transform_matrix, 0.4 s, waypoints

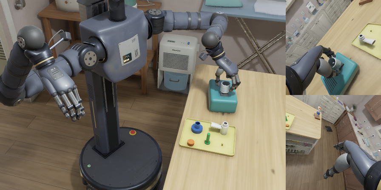R 355 -497 350, 0 0 -100, 100 0 0, 96, tips 15 -12 123, 21 106 124, 4 106 125, -13 107 122, -28 104 102. L 522 193 122, 1 0 -100, -99 -15 -1, 46, tips 15 -16 125, 24 -77 125, 6 -76 125, -10 -40 65, -22 -39 58. Base. Camera 1016 -874 966, -53 57 -62, 73 68 -1
right matrix: 0.000 1.000 0.000 0.355 1.000 0.000 0.000 -0.497 0.000 0.000 -1.000 0.350; gripper: 0.096; thumb: 0.015 -0.012 0.123; index: 0.021 0.106 0.124; middle: 0.004 0.106 0.125; ring: -0.013 0.107 0.122; little: -0.028 0.104 0.102
left matrix: 0.147 -0.989 0.008 0.522 -0.989 -0.147 0.005 0.193 -0.004 -0.009 -1.000 0.122; gripper: 0.046; thumb: 0.015 -0.016 0.125; index: 0.024 -0.077 0.125; middle: 0.006 -0.076 0.125; ring: -0.010 -0.040 0.065; little: -0.022 -0.039 0.058
base: 0.000 0.000 0.000

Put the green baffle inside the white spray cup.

left matrix: 0.149 -0.989 0.000 0.529 -0.989 -0.149 -0.001 0.171 0.000 0.001 -1.000 0.162; gripper: 0.037; thumb: 0.015 -0.022 0.125; index: 0.024 -0.073 0.125; middle: 0.006 -0.072 0.125; ring: -0.010 -0.040 0.066; little: -0.021 -0.039 0.060
base: 0.000 0.000 -0.001
